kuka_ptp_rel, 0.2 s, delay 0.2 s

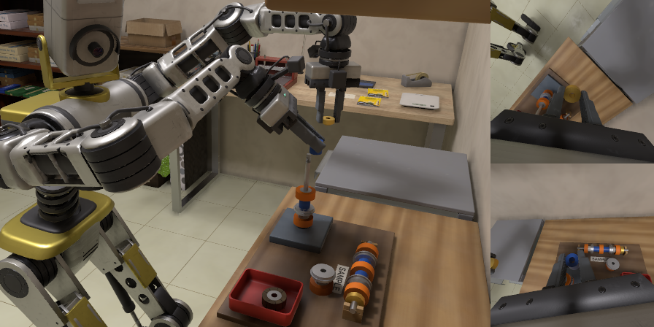R joints 106 20 -80 98 -119 83 66, 544 0 248, 75 16 -64, 21 -98 0, 22. L joints 131 20 -129 58 -47 94 142, 537 198 235, 0 0 -100, 90 44 0, 29. Torso joints 337. Base. Camera 648 -786 554, -27 87 -41, 95 31 2

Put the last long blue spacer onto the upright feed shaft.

R: PTP_REL {A1 -0.93, A2 -1.73, A3 -0.99, A4 0.35, A5 -1.50, A6 0.07, A7 2.19}
R: GRIP(0.0)
L: PTP_REL {A1 0.02, A2 0.06, A3 -0.01, A4 0.07, A5 -0.01, A6 -0.03, A7 0.00}
L: GRIP(0.1)
